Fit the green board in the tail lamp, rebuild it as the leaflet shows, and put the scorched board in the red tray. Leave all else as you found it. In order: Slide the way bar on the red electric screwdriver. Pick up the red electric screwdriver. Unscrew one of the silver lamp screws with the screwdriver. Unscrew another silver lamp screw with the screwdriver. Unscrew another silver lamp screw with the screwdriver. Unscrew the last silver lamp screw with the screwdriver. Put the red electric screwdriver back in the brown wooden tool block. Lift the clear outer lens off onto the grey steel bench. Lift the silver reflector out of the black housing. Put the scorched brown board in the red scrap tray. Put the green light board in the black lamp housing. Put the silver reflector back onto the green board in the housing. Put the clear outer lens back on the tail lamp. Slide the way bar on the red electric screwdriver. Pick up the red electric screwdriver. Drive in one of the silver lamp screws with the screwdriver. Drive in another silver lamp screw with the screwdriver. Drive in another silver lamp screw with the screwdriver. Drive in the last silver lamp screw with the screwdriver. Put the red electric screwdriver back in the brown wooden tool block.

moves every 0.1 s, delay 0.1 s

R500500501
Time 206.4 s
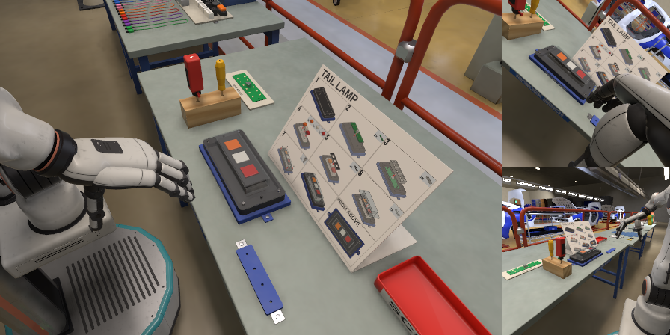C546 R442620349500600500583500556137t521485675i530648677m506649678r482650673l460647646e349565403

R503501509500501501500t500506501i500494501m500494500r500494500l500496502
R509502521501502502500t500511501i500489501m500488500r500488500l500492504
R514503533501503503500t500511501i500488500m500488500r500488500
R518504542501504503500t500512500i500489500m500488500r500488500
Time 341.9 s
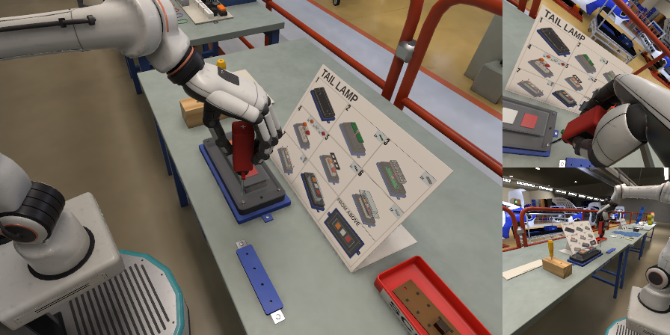C546 R490609375502600494600498509036t522543675i530599678m505600678r482593673l461597655e355566368

hold
hold
hold
Rt500531489
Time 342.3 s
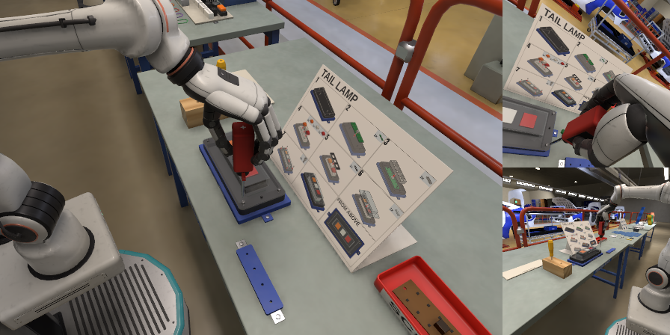C546 R490609375503600493600498509036t522543675i530599678m505600678r482593673l461597655e355566368

R500499501
hold
hold
hold
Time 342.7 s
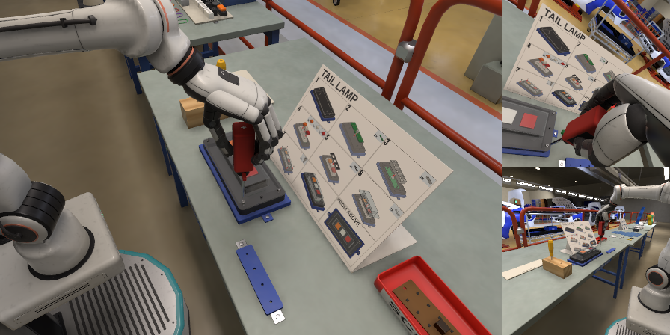C546 R490609375503600493600498509036t521543675i530599678m505600678r482593673l461597655e355566368

R500503500
R500508501
R500509501
R500507501
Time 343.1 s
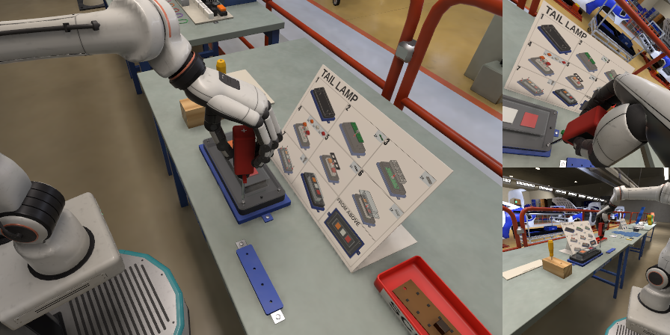C546 R490612376503600493600498509036t520542675i530599678m505600678r482593673l461597655e355566367

R500507500
R499507500
R499507500
R499510500
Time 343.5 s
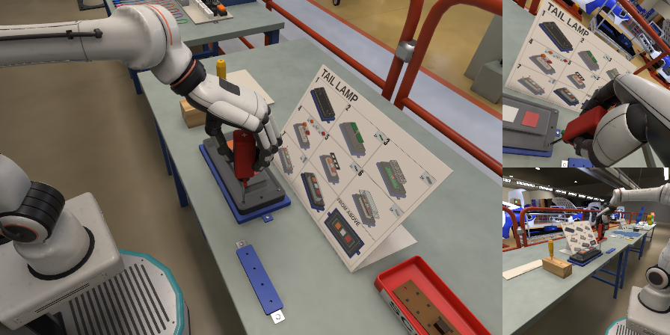C546 R490614376503600493600497509036t520543675i530599678m505601678r482593673l461597655e354566367

hold
R499510500t505531489i499478494m501487497
R500510500500500501500
hold
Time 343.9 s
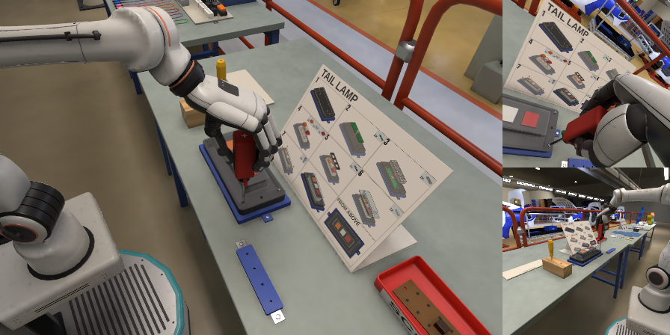C546 R490614375504600493600496509036t519543675i530599678m506601678r482593673l461597655e353566367

hold
hold
R500510500
hold
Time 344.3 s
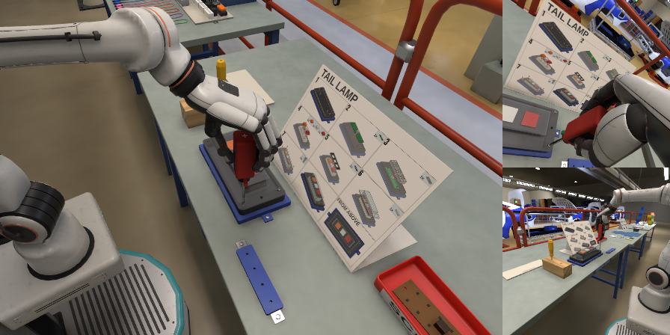C546 R490614375504600492600496509036t519543675i530599678m506601678r482593673l461597655e353566367

R499510500
hold
R500510500
R500510500
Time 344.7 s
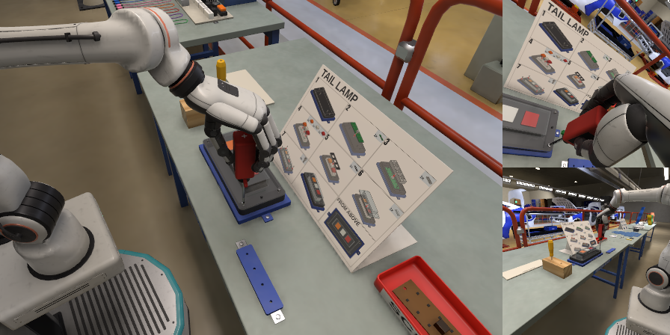C546 R490615375505600492600496509036t519543675i530599678m506601678r482593673l461597655e353566367

hold
hold
R500510500
hold
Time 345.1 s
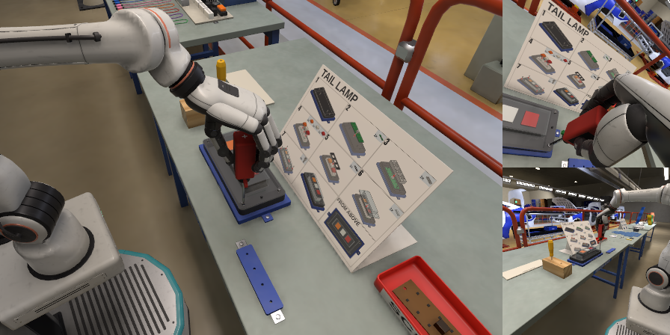C546 R490615375504600492600496509036t519543675i530599678m506601678r482593673l461597655e353566367

R500510500
hold
R499511500
hold
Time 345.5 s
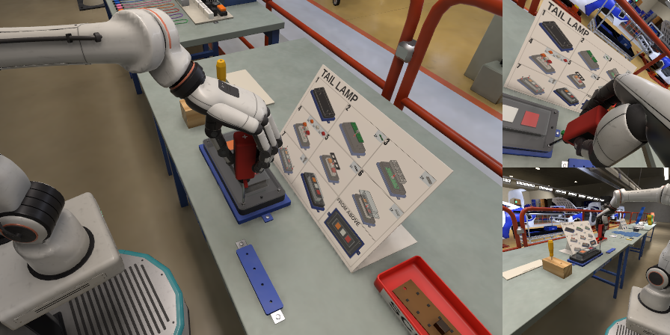C546 R490615375504600492600496509036t519543675i530599678m506601678r482593673l461597655e353566367

hold
hold
hold
hold
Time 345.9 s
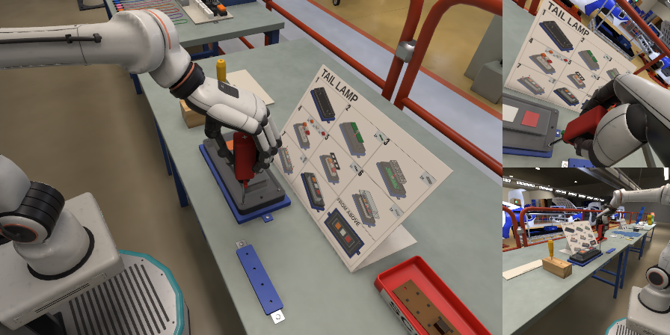C546 R490615375505600492600496509036t519543675i530599678m506601678r482593673l461597655e353566367

hold
R500509500
hold
hold
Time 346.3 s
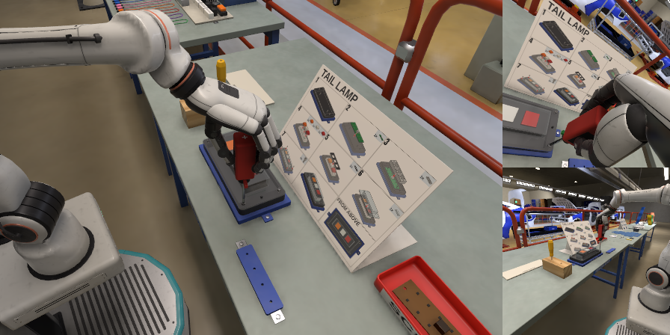C546 R490615375504600492600496509036t519543675i530599678m506601678r482593673l461597655e353566367

Rt507531489m500487496
Rt514534489i499483496
Rt520536489i499488497m499489498
hold
